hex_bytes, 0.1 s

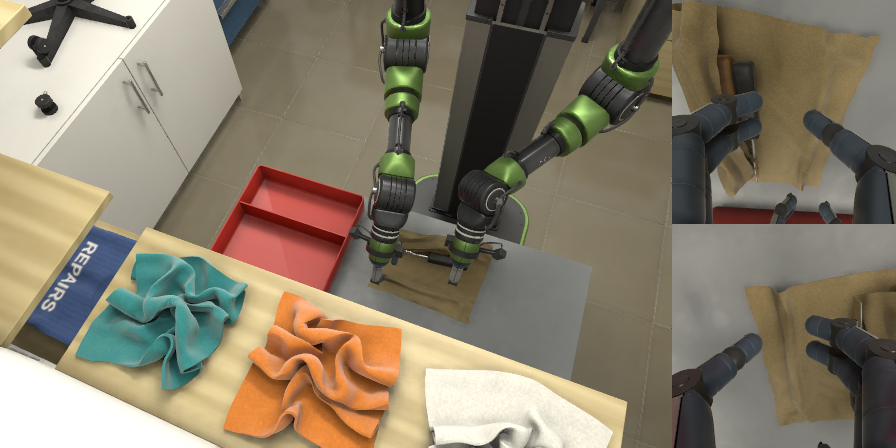R 34 1118 488, 5 100 -2, 43 0 90, 34, tips 0 -26 145, 12 25 146, -12 25 147. L 198 1101 475, -2 100 0, -36 0 -93, 32, tips 0 24 144, 12 -25 146, -12 -25 146. Base. Camera 1183, -7 88 48, 100 8 0

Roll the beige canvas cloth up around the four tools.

7DE80181F7F78147E6B8C80080080080080080080080080081E86781080680280CC8A80080380E80080D80580080F806800800800
